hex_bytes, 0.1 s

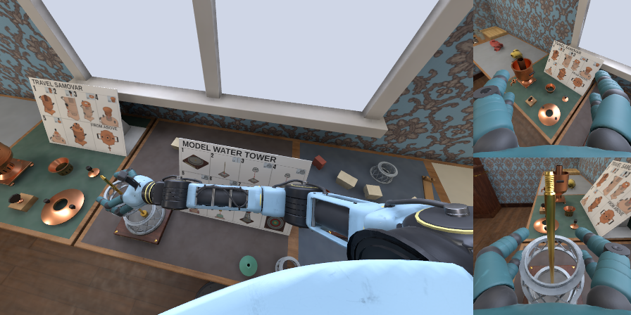R -350 497 243, -93 31 21, 22 0 98, 62, tips 19 -39 131, 19 39 131, -19 47 131, -19 -48 131. L -603 214 169, -43 38 82, 88 0 47, 112, tips 19 66 131, 19 -66 131, -19 -66 131, -19 66 131. Base. Head -18 54. Camera 722, 0 81 59, 100 0 0

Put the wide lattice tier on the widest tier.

72F7FB844800800800722800800800800800800800800800800800800800800800800800800000800800800800800800800800800800800800800800800800800
